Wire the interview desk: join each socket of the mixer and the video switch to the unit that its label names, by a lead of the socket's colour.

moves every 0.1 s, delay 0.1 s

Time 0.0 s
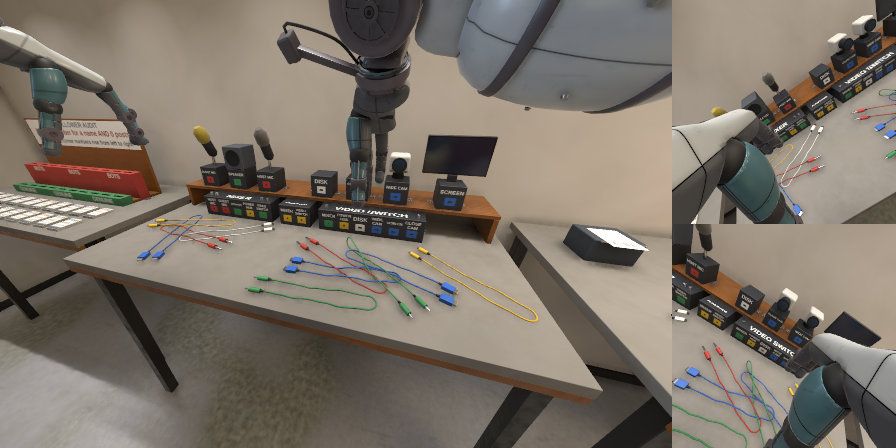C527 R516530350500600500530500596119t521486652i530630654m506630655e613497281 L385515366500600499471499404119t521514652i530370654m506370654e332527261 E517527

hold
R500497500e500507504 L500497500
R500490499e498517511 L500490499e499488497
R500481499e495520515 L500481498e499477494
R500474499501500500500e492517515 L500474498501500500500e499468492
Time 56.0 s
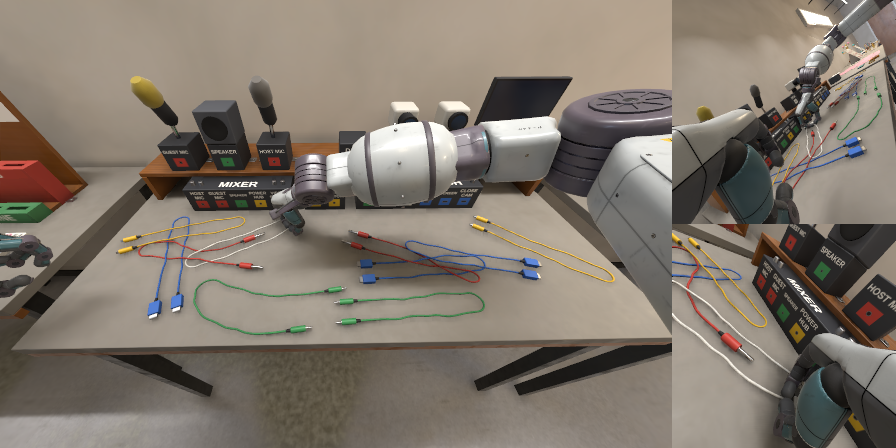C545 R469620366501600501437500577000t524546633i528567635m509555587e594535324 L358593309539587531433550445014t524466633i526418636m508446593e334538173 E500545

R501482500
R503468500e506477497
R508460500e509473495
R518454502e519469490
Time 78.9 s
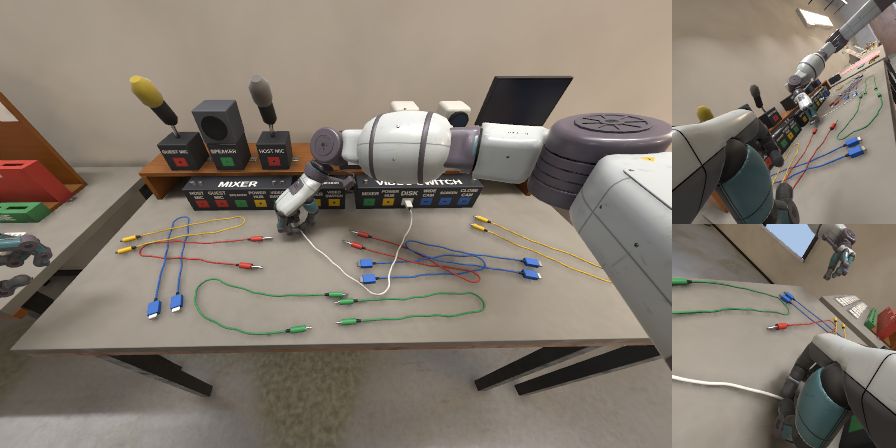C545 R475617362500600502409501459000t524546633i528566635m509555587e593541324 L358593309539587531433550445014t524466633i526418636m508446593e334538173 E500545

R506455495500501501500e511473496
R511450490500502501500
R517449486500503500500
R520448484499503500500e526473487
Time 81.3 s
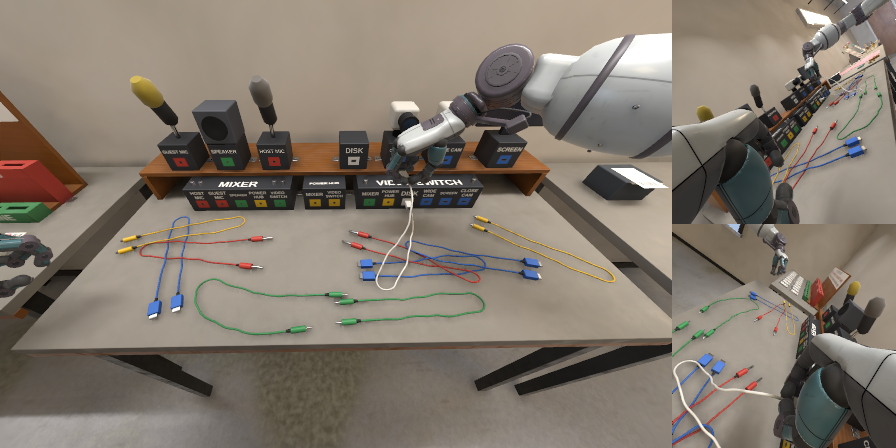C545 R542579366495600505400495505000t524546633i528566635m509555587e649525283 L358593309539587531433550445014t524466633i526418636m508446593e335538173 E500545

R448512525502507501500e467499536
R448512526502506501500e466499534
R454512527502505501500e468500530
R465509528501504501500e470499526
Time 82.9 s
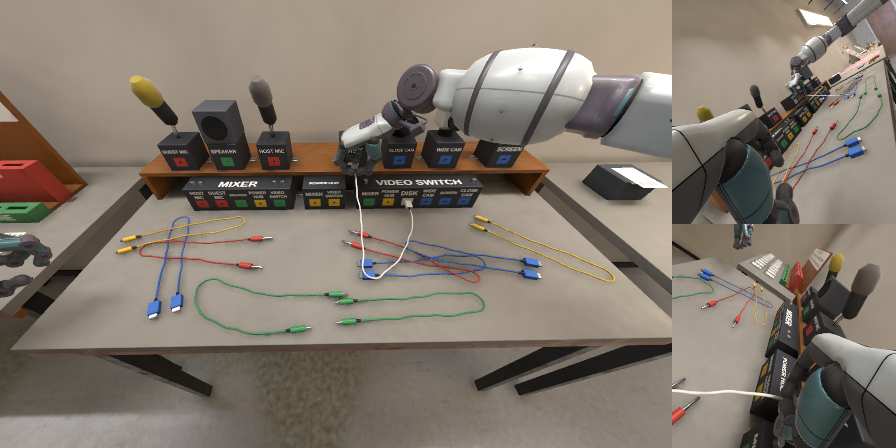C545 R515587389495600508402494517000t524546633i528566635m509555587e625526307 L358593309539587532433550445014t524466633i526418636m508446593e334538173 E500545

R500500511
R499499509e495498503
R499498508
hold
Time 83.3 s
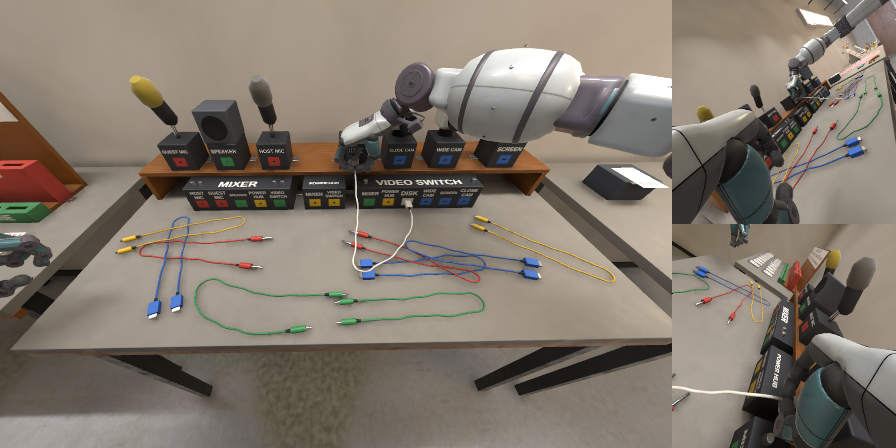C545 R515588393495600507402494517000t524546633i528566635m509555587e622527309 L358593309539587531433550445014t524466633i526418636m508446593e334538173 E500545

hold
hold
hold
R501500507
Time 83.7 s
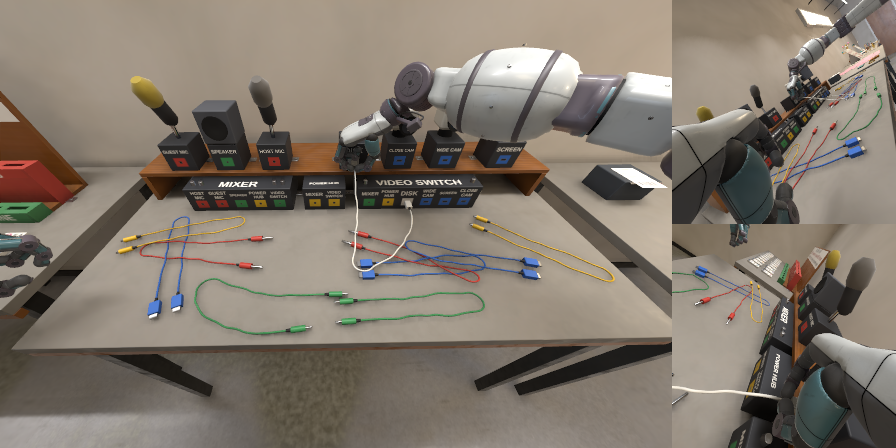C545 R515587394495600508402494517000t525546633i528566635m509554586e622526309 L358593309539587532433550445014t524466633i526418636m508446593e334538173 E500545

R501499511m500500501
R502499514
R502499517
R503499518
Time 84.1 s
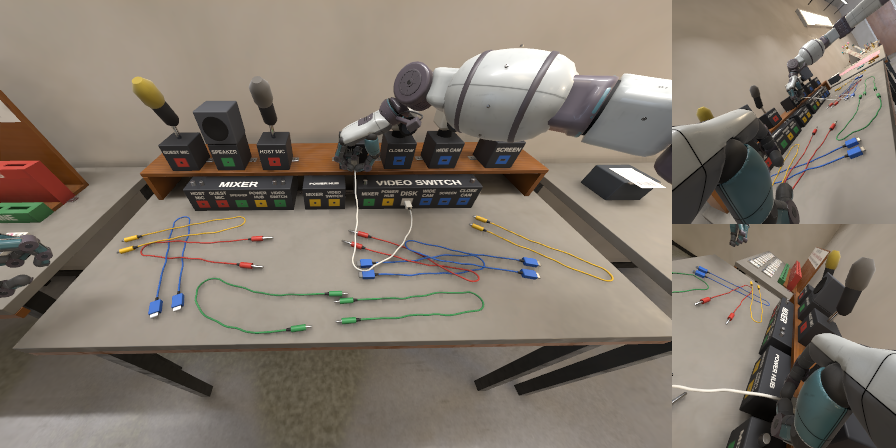C545 R515587395495600508401494516000t527545633i528565635m509554587e621527311 L358593309539587532433550445014t524466633i526418636m508446593e334538174 E500545

R503498519
R502499520
R501502521
R504505521
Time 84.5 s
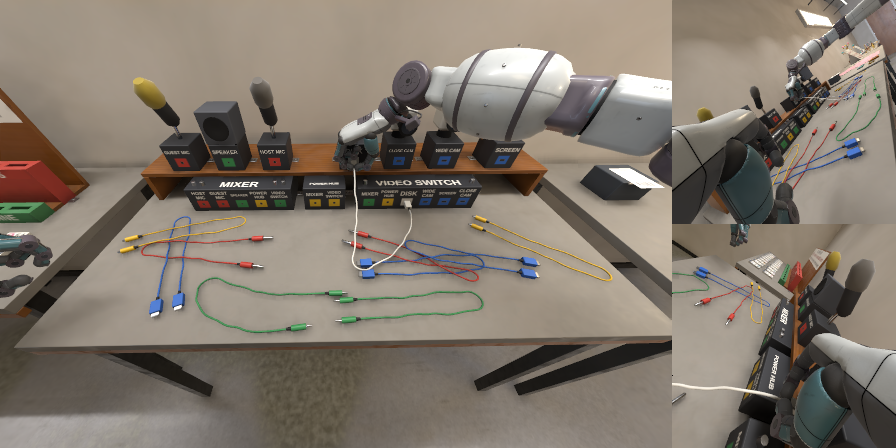C545 R514587396495600508401494515000t527544633i528564635m509554587e620528312 L358592310539586532433550445014t524466633i526418636m508446593e334539175 E500545

R507506521
R510503521
R510499521
R507497521e494497504
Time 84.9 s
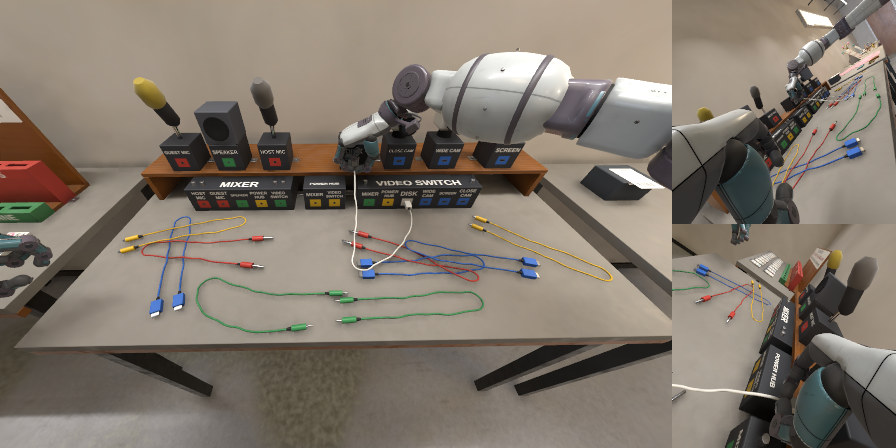C545 R515588396495600508401494515000t528544633i528564635m509554587e620529312 L358593310539586532433550445014t524466633i526418636m508446593e334539175 E500545

R503498521e492497505
Re492497505
hold
hold
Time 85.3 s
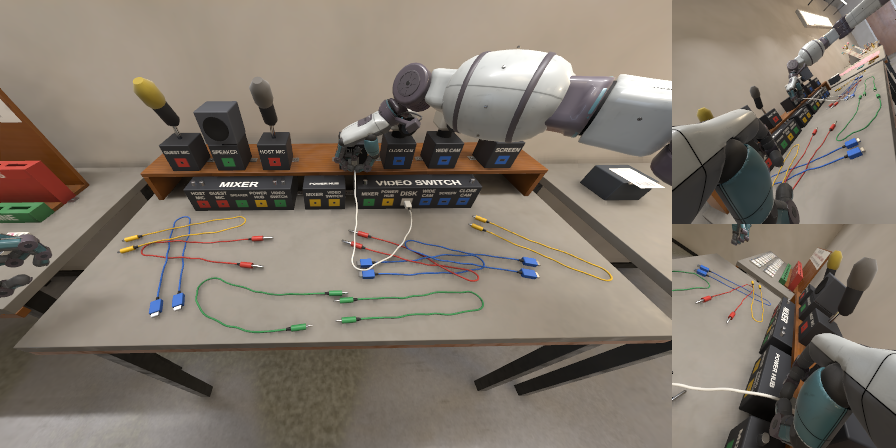C545 R515588396495600508401494515000t528544633i529564635m509554587e620527312 L358592309539586532433550445014t524466633i526418636m508446593e334539175 E500545

hold
hold
R504499514
R504499508
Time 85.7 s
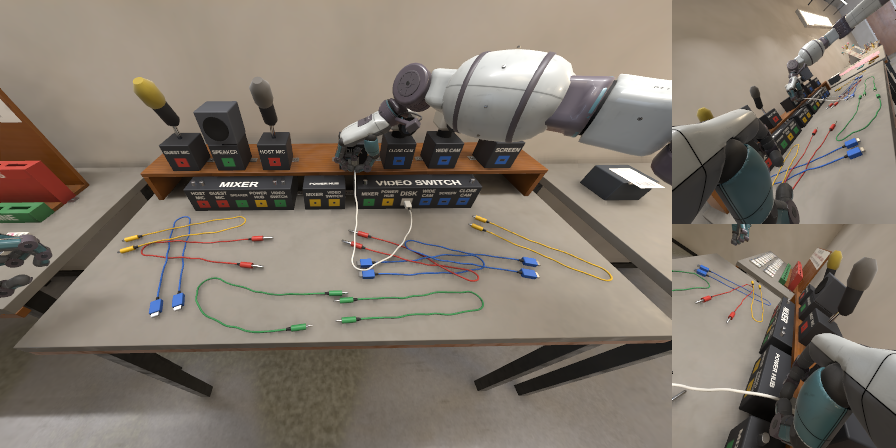C545 R515588396495600508401494515000t528544633i529564635m509554587e620527312 L358592309539586532433550445014t524466633i526418636m508446593e334539175 E500545

R504499502
R503500496
R501500492
R498500488500500500500e505495496
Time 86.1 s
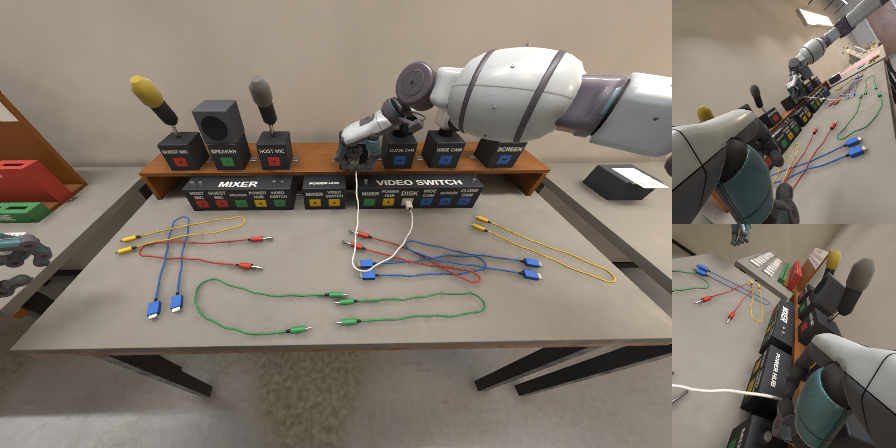C545 R516587394495600509402494516000t525545633i528566635m509554587e623526309 L358593309539587531433550445014t524466633i526418636m508446593e334538173 E500545

R496499486m500500499
R496499487m500500498
R498501492500500500500m500500497
Rm500500496
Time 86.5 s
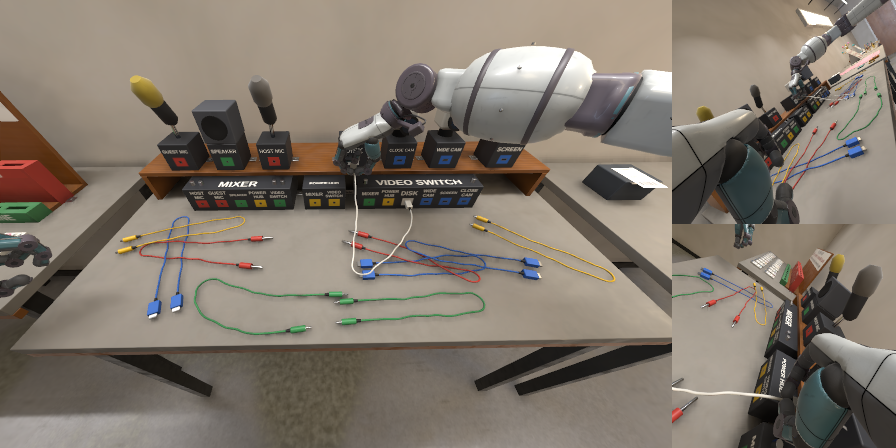C545 R514587389495599509402494516000t524546633i528566635m509555587e625525307 L358593309539587532433550445014t524466633i526418636m508446593e334538173 E500545

R500500500
hold
hold
hold
R501500503499500501500
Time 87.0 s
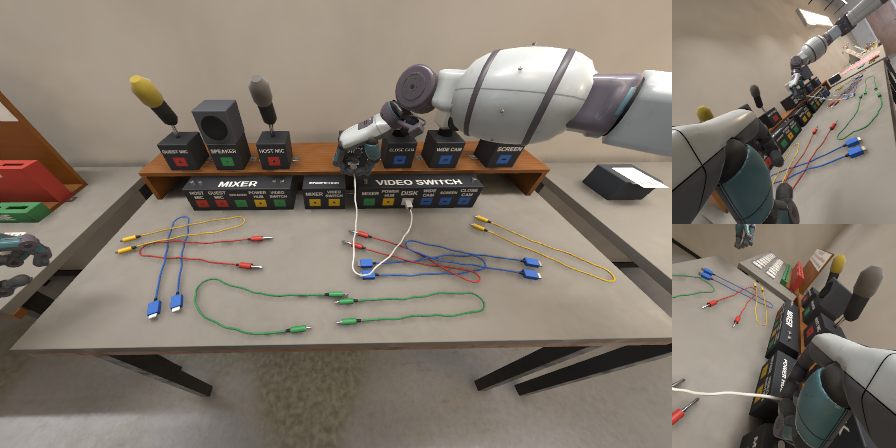C545 R514587388495599509402494516000t524546633i528566635m509555583e625525307 L358593309539587531433550445014t524466633i526418636m508446593e334538173 E500545

R502501506498500501500
R502501509497500502500
R501501509496500502500
R501500508496500502500m500501499
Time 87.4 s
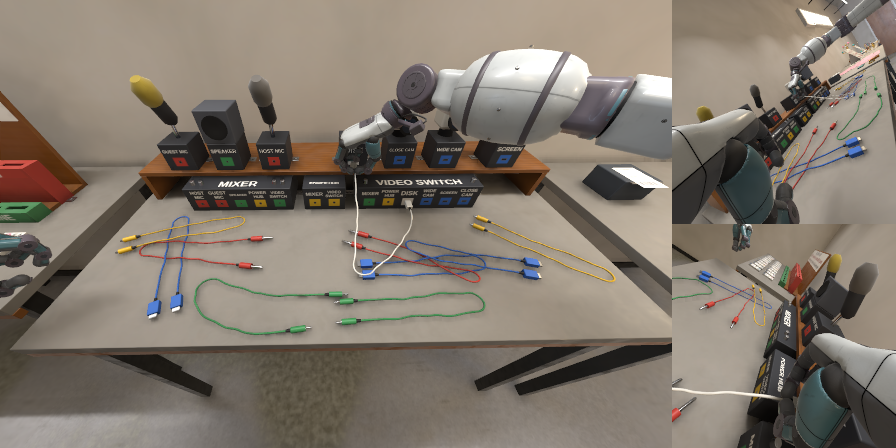C545 R515587390493600506402492516000t524546633i528566635m509555583e624526308 L358593309539587531433550445014t524466633i526418636m508446593e334538173 E500545

R501500507497500501500
hold
R501500502
hold
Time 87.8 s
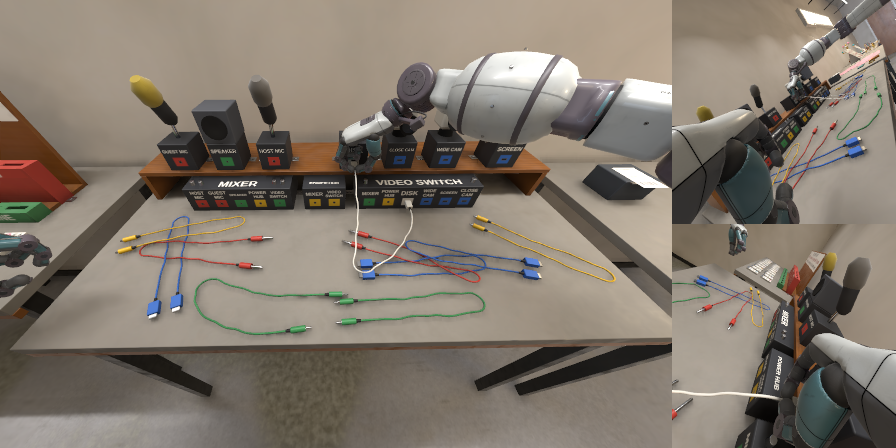C545 R515587392492600502402492517000t524546633i528566635m509556582e622528309 L358593309539587531433550445014t524466633i526418636m508446593e334538173 E500545

hold
hold
R500500502
R499499504
R498498505
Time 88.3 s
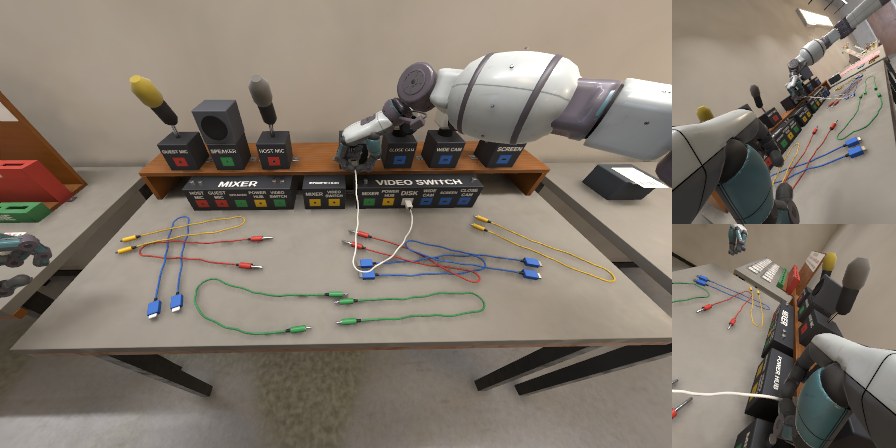C545 R515587393492600503402492517000t524546633i528566635m509556582e622528309 L358593309539587531433550445014t524466633i526418636m508446593e334538173 E500545

R498497505
Re497497502
Rm500499501
Rt500504499
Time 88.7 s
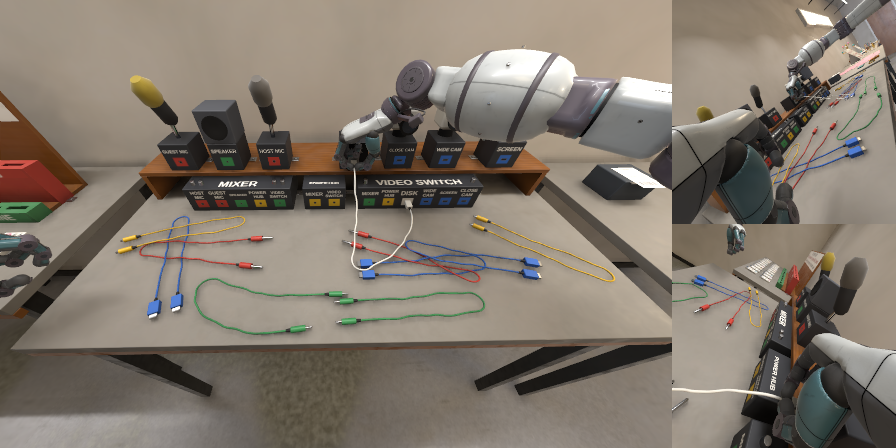C545 R515586394492600502402492517000t525546633i528566635m509556582e621528310 L358592309539587532433550445014t524466633i526418636m508446593e334538173 E500545

Rm500499502
Rm500500502
R500500502501500500500m500500503
R500500502503501500500m500500503
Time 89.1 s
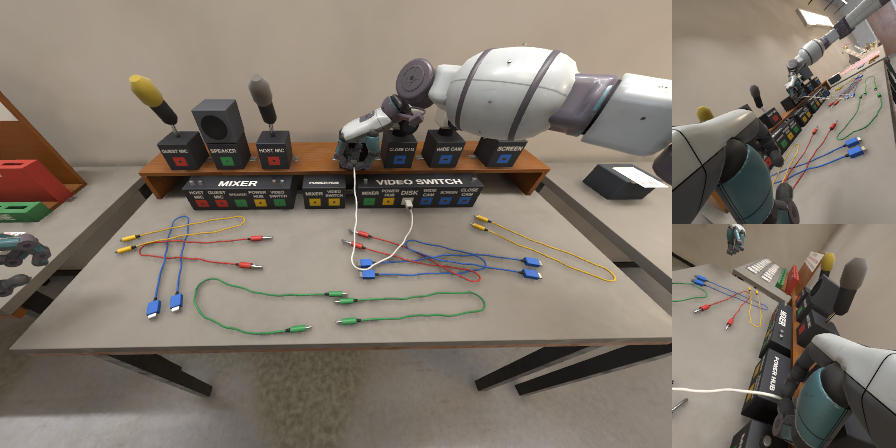C545 R515586394492600503402492517000t525546633i528566636m509554584e621527310 L358592309539587532433550445014t524466633i526418636m508446593e334538173 E500545

R500500502505501500500m500500503
R500500503505502500500
R501500504505502500500
R501500505505502500500i501496498
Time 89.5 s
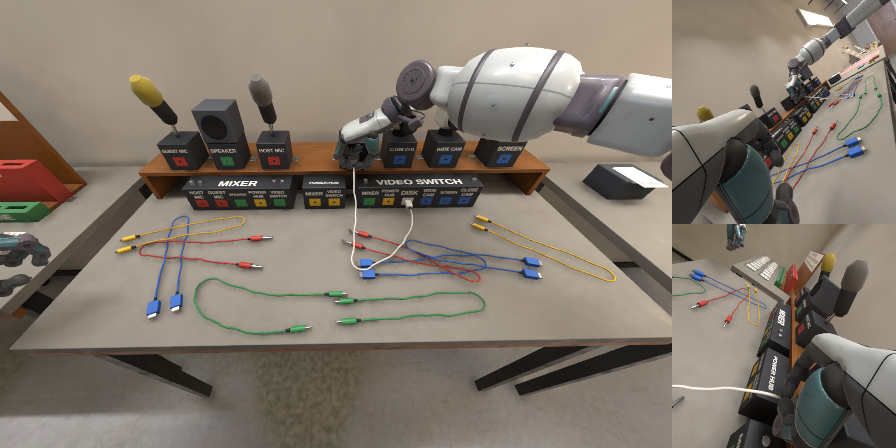C545 R514586394492599508402491518000t525546633i528566636m509554587e622527309 L358592309539587532433550445014t524466633i526418636m508446593e334538173 E500545

R502500508504501500500
R502500513t499505498i501495497
R503499515e494499504
R503498515t499506497i501494496m500500499
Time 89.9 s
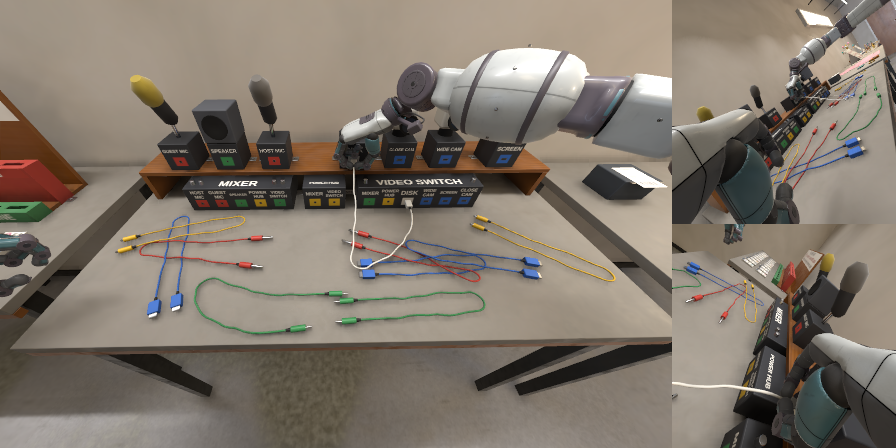C545 R514586396492599513402490518000t526546633i528567636m509555587e623527309 L358592309539587532433550445014t524466633i526418636m508446593e334538174 E500545

R503499513
R501501514t499507497i501493496m500500498
R502502514
R504504514t499509497i501492496m500500498
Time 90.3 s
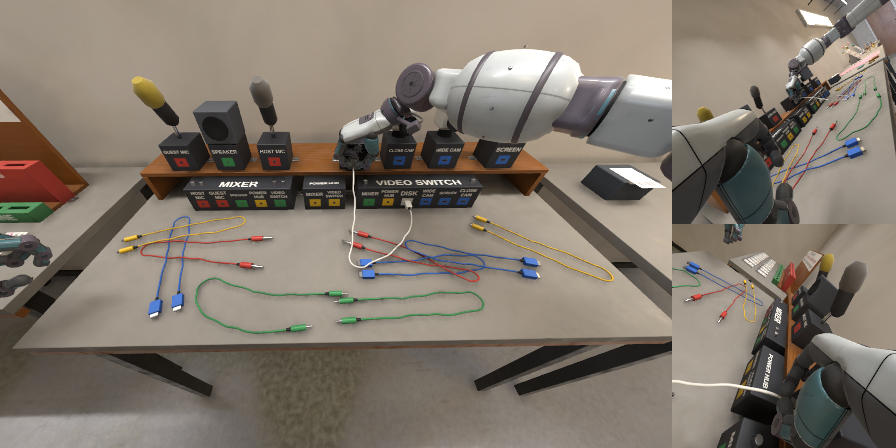C545 R514586398492599513402490518000t527546633i528566635m509555586e622527310 L358592309539587532433550445014t524466633i526418636m508446593e334538174 E500545

R506503514
R507501514t499510496i501492495m500500498
R506499514
R503499514t499512495i501491494m500500498
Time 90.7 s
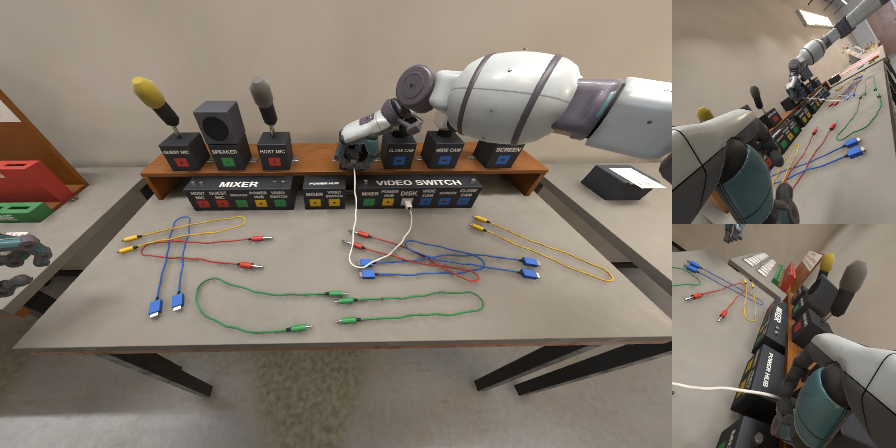C545 R515587398492599513402490518000t527545633i529565636m509555584e622528310 L358593309539586532433550445014t524466633i526418636m508446593e334538174 E500545

hold
R502499513t499513494i501490493
hold
Rt499513494i500488493m500501499
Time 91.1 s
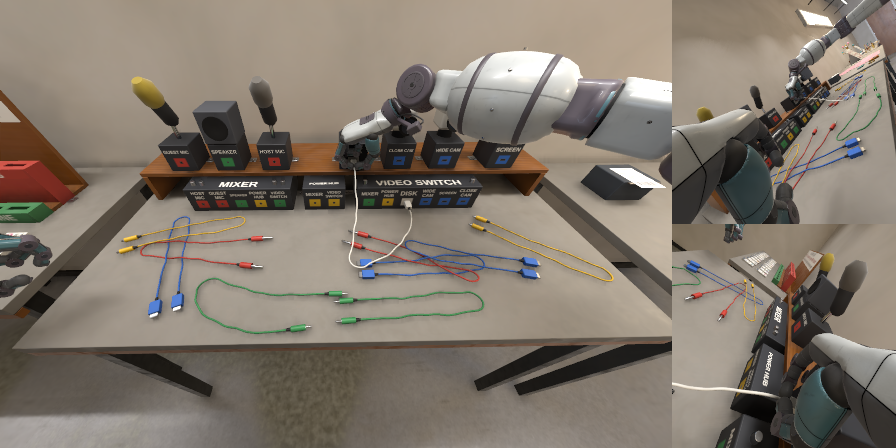C545 R515587398492599513402490518000t528546633i530565636m509555582e622528310 L358592309539587532433550445014t524466633i526418636m508446593e334538174 E500545

hold
Rt498514493i499488492m500501498 L502501503500502500500t500498500i500501500
R501500506t498515492i499487491 L513497505498509502500t500498499i500502499
R500500501 L526493507497518504500t500499500i500501500
R500500500t498510495i499492493m500499502 L538489508496526506500
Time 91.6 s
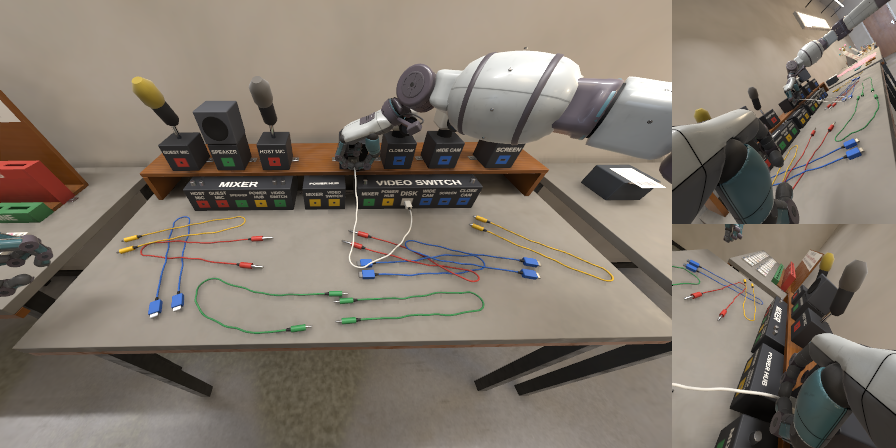C545 R515587398493599514402490518000t528546633i530565636m508556581e623528310 L360592309540587530430549448012t524465633i526419635m508446593e334538176 E500545

R500499499t498499498i498503497m500498508 L545487508496531507500
R500492493t498492501i498512499m500498510e503491497 L548486507497533508500
R502484485t499500501i499504500m500498506 L548486508498533509500
R510478475500501501500t499498501i499505501m500499504 L548488510499533509500
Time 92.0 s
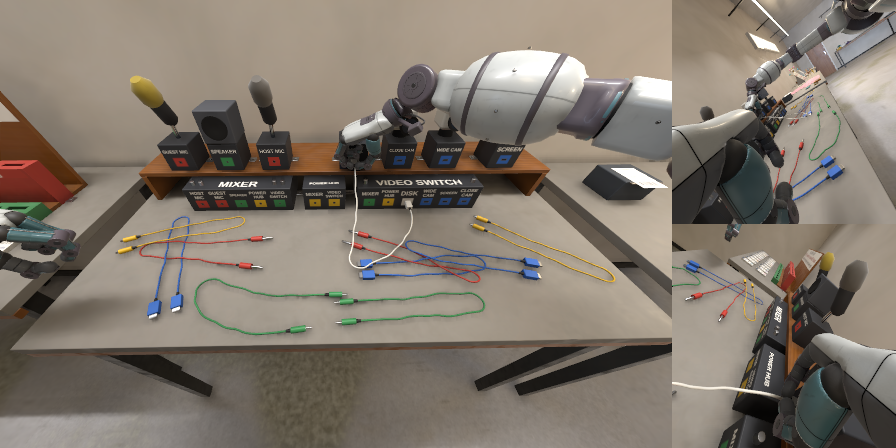C545 R515586395493599513402490519000t525545632i528569634m509554587e624527308 L377587311539591510411540478012t524465633i526419636m508446593e330537194 E500545

R522480470500502502500t500497500i499504500m500500503 L549492512499534509500
R536482472500504504500t500493500i499507500e539497466 L550497517500534509500
R545486474499505505500m500501502e542500460 L549501522501533508500
R550488475499505506500m500501501e543504456 L548506528502533508500
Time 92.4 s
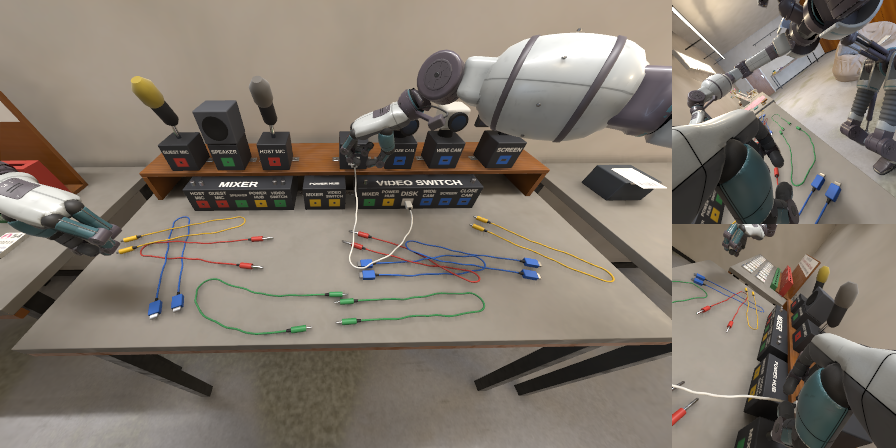C545 R522578385491599514403488521004t524540633i526577635m509553592e635523299 L395584315528596494406529520012t524465633i526419636m508446593e329537222 E500545

R549487474499504506500e542506455 L548510532503532508500e523497587
R550488474500505506500e539507452 L546516535504531507500e529497585
R550488474500505506500 L543518537505530506500e535497581
R550490474500505505500 L540521538505528505500e538501574
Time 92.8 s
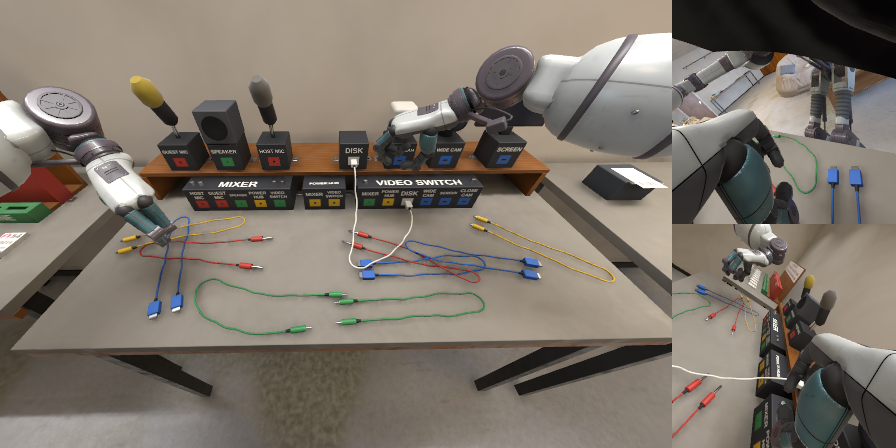C545 R542573375484598515406480528009t524537633i526580636m509554593e651525280 L413588327515598489422518560012t524465633i526419636m508446593e337536255 E500545

R550492474499505505500 L539522539506527505500e541503568
R550499474499505505500 L538524539506526505500e544504563
R550502474500505506500 L538523539507526504500e547504559
R550507474501505506500 L537524538507525503500e546504551
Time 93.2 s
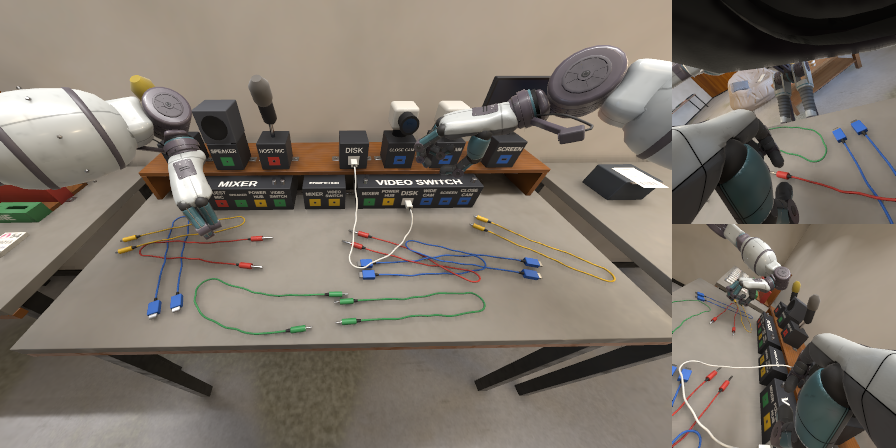C545 R562570364478596517410473535009t524537633i526580636m509554593e664528259 L428597342505600492450509586012t524465633i526419636m508446593e354537284 E500545

R550510474501505506500 L533525534507523502500
R548515474500505505500 L522527523505516502500
R547519475500505505500 L511527511503508501500
R544524476500504505500 L502519503
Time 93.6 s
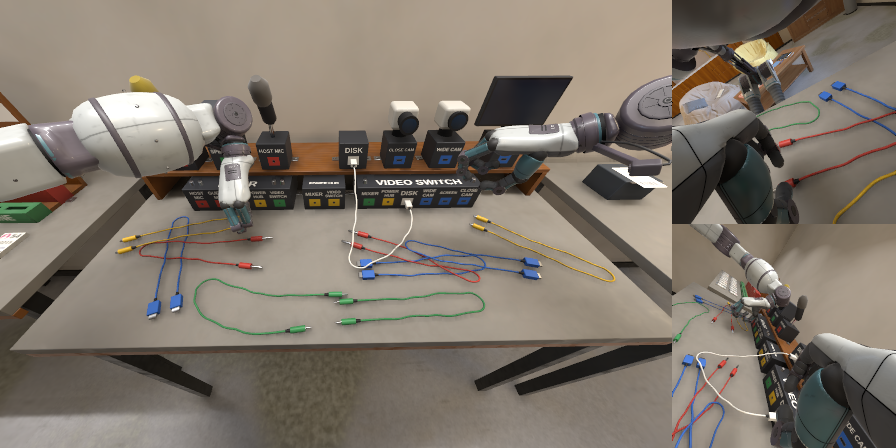C545 R581573354471594520415465541009t524537633i526580636m509554593e671534236 L441607356500600498479502598012t524465633i526419636m508446593e370540301 E500545

R544526477501504504500
R543528477501505504500 L499500500501500500500
R544529477501505504500
R544530477501505505500
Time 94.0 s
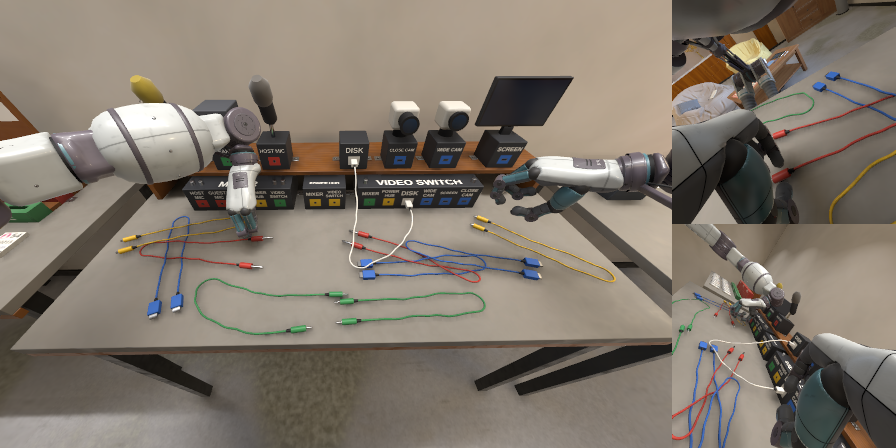C545 R599583344467591523421460545009t524537633i526580636m509554593e674537217 L442612357500600500481500598012t524465633i526419636m508446593e372542302 E500545

R543530477501504504500
R543530478501505504500e498505468 Le500499500
R541528479501505504500e498505472
R536524482501504504500e498504478
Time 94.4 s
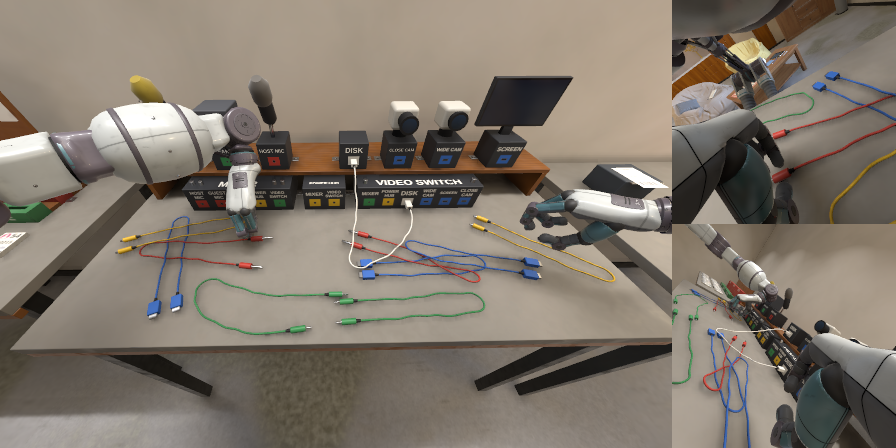C545 R616595335463589527426454549009t524537633i526580636m509554593e674538203 L442612357500600500481500598012t524465633i526419636m508446593e371542302 E500545

R528519485500503503500e499502484
R516512491e500502491
hold
hold
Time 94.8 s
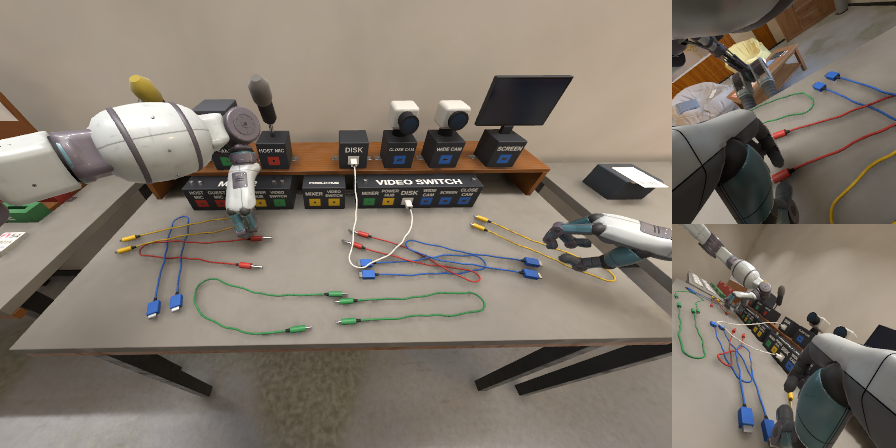C545 R627603329460586530431450552009t524537633i526580636m509554593e673539196 L441611357500600500481500598012t524465633i526419636m508446593e371542302 E500545

hold
hold
L500506493
L499512487500499500500e493503493
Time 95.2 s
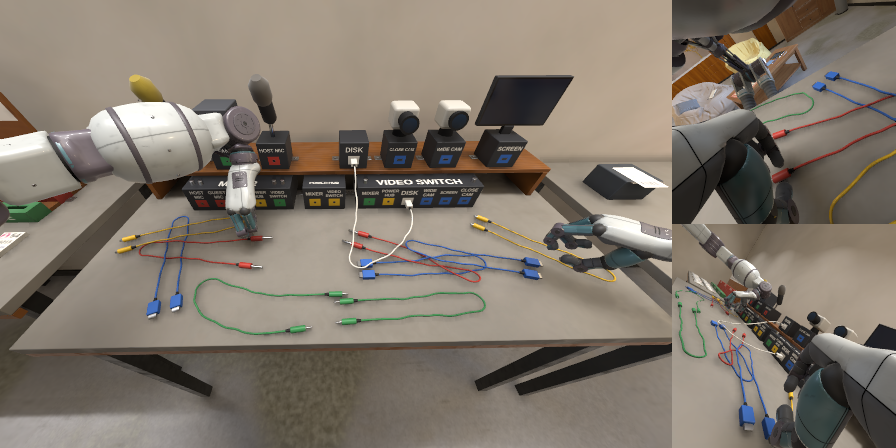C545 R628603329460587530431450552009t524537633i526580636m509554593e673539196 L442611357500600500481500598012t524465633i526419636m508446593e371542302 E500545

Re500501500 L498516486e492504492
L498515491e495503495
L500516495
L500513499
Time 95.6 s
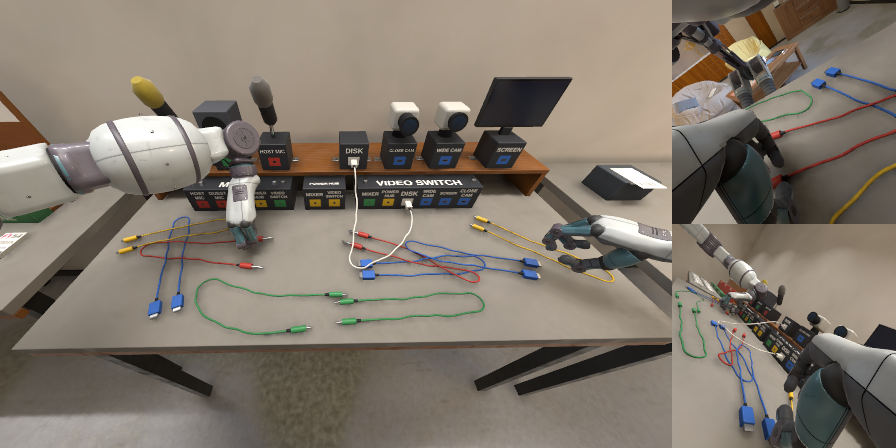C545 R628603329460587530431450552009t524537633i526580636m509554593e673540196 L441618352500600500480500598012t524465633i526419636m508446593e369544300 E500545

L500508500
hold
L500501500
hold
hold
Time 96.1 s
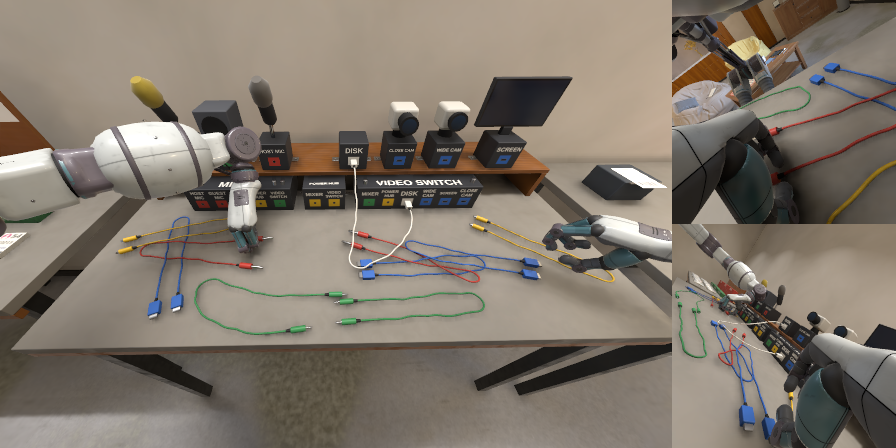C545 R627603329460587530431450552009t524537633i526580636m509554593e673540196 L441621352500600500480500598012t524465633i526420635m508446593e369546300 E500545

L500503500
L500505500i499499501
hold
L500505501
Li499498502
Li499497502
hold
L500504501
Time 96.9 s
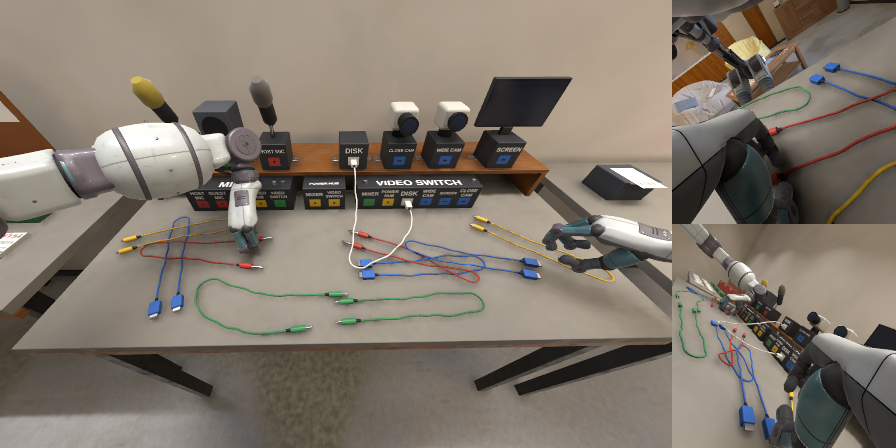C545 R627603329460587530431450552009t524537633i526580636m509554593e673540196 L441621352500600500480500598011t524465633i526420634m508446593e369546300 E500545

L500503501i499497503
Lt500497500i500501502
Lt500495500i500503501
Li500504501
Li500504501
Li500504501
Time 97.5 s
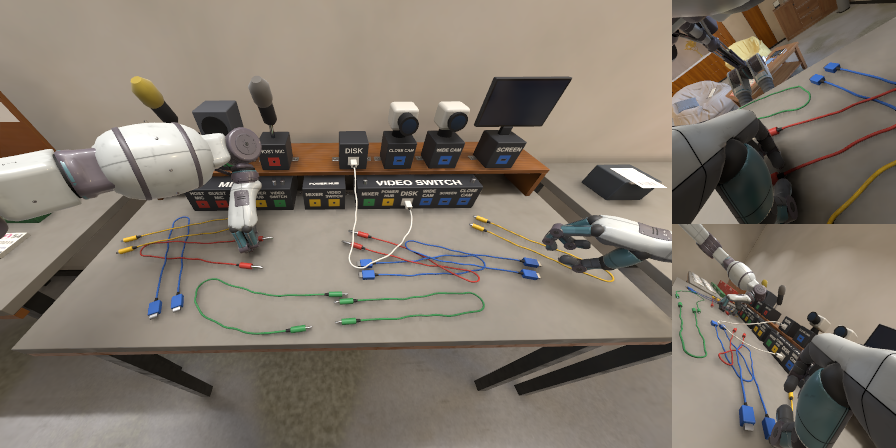C545 R627603329460587530431450552009t524537633i526580636m509554593e673540196 L441621352500600500480500598006t524460633i526423634m508446593e369546300 E500545

Lt499498500
L499503501i500504501
Lt500497500
Lt500496500i500504501
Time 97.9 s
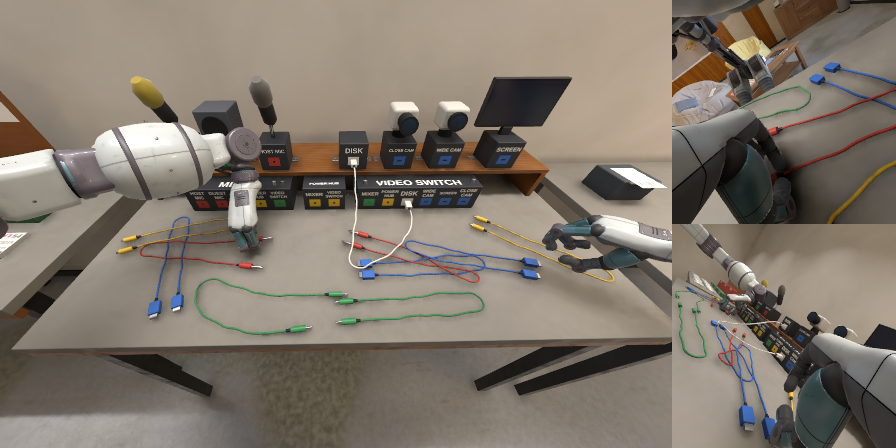C545 R627603329460587530431450552009t524537633i526580636m509554593e673540196 L441621352500600500480500598002t524459633i527426634m508446593e369546300 E500545

Li500504501
Lt501500500
Lt500500499i500499500
Lt501497498i501502499m500500497
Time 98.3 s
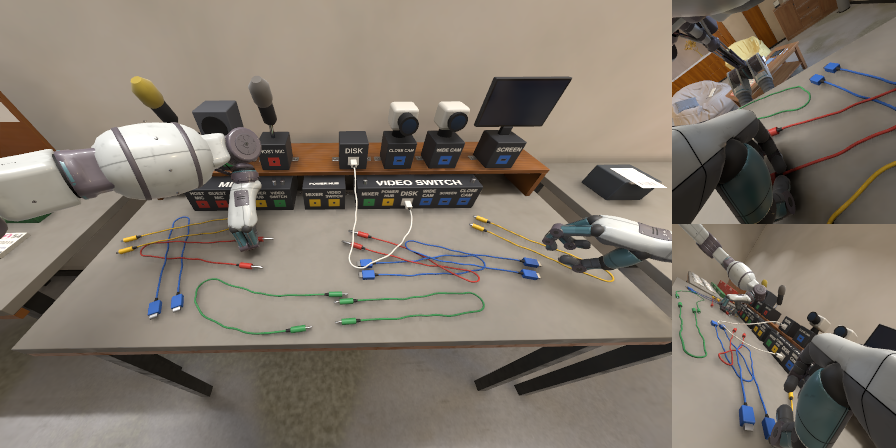C545 R627603329460587530431450552009t524537633i526580636m509554593e673540196 L441621352500600500480500598000t524456633i527430635m508446593e369546300 E500545

Lt501492496i501506497m500501496
Lt501492497
Lm500500496
Lm500500496
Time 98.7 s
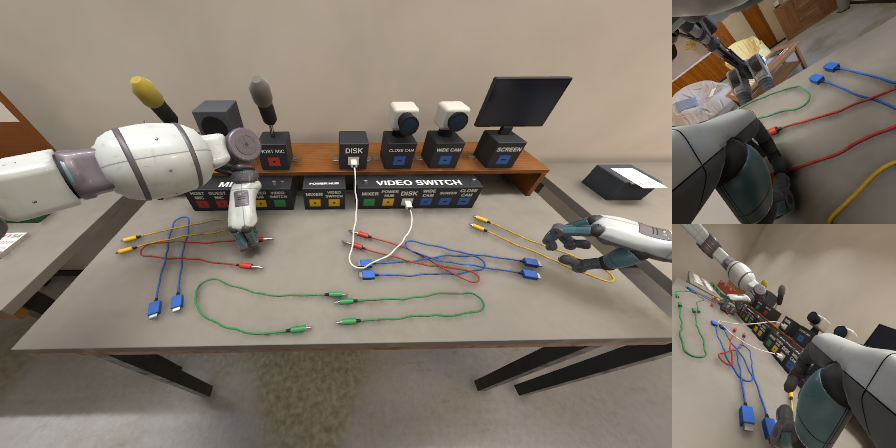C545 R627603329460587530431450552009t524537633i526580636m509554593e673540196 L441621352500600500480500598000t525453632i528432633m508446589e369546300 E500545

Li501505499m500500496
Lm500500496
L500501501t501494498m500500496
L500494501i501506498m500500496
